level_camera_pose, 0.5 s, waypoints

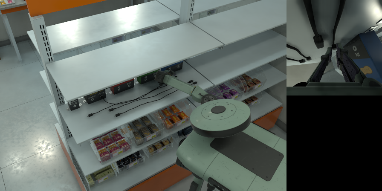R 243 1226 1563, 46 55 69, -64 -34 69, 12. Base. Camera 1251, 1 67 74, 100 -1 0
R561806641546555569436466569012 B500500500

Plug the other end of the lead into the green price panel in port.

R559798635537555575427468560000
